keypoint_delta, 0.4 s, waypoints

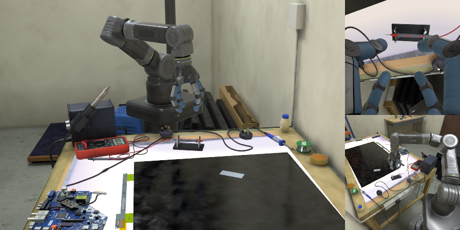R 45 453 1454, 11 99 -3, -55 8 83, 66, tips 0 -41 147, 40 0 146, 0 41 147, -40 0 146. Camera 617, -1 32 95, 100 3 0

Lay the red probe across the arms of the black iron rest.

R500494500498501504503500497t500501500i499500500m500501500r500500500
